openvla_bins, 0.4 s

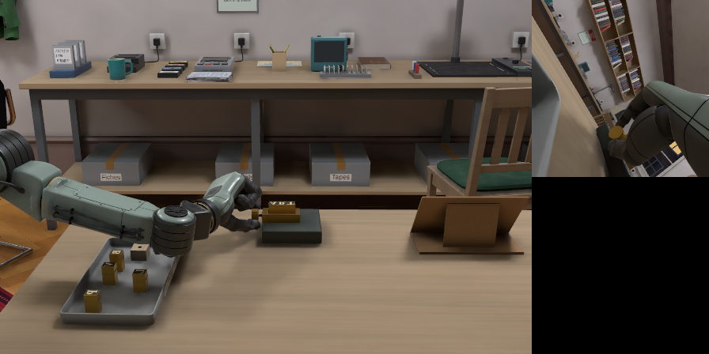R -25 76 1298, 63 38 68, 1 -88 48, 11, tips 20 35 148, 21 76 150, 8 54 75, -13 52 67. Base. Camera 550, -1 -94 -33

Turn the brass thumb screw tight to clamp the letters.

128 127 127 119 128 128 26 125 114 131 126 142 133 128 128 128 128 128 128 128 128 128
